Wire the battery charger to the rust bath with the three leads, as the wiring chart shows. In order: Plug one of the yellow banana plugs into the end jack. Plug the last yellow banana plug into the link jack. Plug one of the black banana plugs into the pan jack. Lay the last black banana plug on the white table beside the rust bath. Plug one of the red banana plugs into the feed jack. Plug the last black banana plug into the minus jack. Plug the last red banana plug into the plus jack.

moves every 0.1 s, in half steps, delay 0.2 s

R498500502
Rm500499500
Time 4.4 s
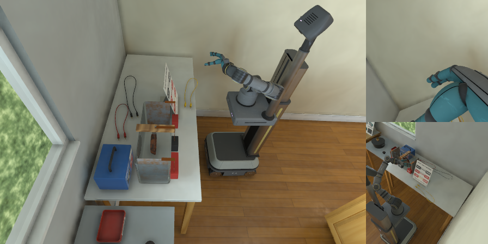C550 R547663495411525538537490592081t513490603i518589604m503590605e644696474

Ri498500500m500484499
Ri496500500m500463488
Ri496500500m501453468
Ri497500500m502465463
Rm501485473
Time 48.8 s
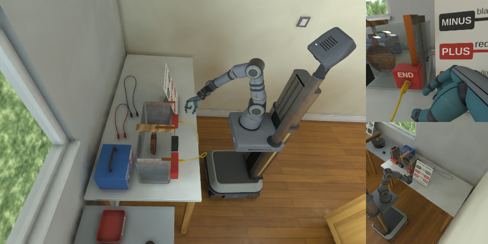C550 R529750477487564425401500517016t512520604i513560605m505537562e609667484

B501458498
B501448498
B502440497
B502434497
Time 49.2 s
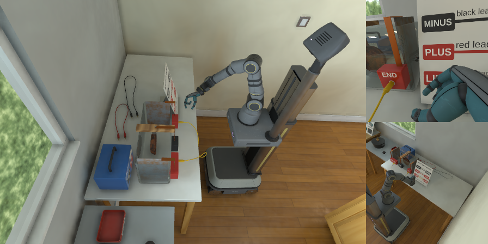C550 R528750496487564425401500517016t512520604i513560605m505537562e608667500

B502430497
B502428498
B502429498
B502433497
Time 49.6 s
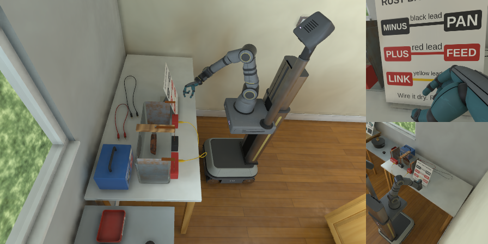C550 R526750521486564425402500518016t512520604i513560605m505537562e606667527

B502439497
B502447498
B501456499
B501468499
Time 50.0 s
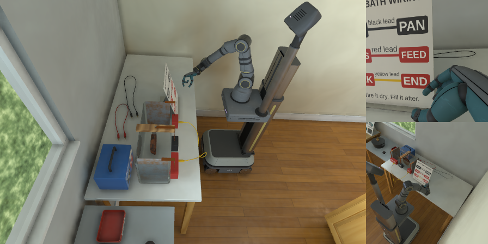C550 R524750547486564425402500518016t512520604i513560605m505537562e605667552

B500480499
B502491499
B508494499
B520489498
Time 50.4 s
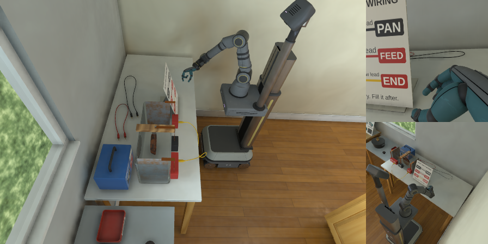C550 R524750557486564425402500519016t512520604i513560605m505537562e604667562

B533480498
B543473497
B551468496
B555465495
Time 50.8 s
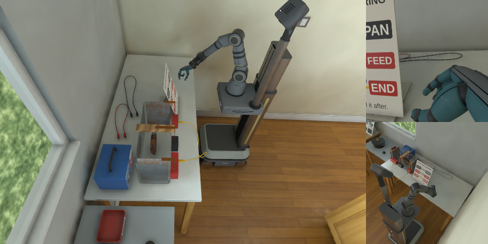C550 R510750566485564425402500520016t512520604i513560605m505537562e593667569

B556465495
B552467496
B546471497
B537477497
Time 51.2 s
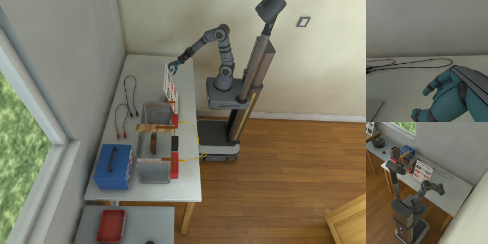C550 R490750579484564425402500521016t512520604i513560605m505537562e571667583

B525484498
B512492499
hold
hold
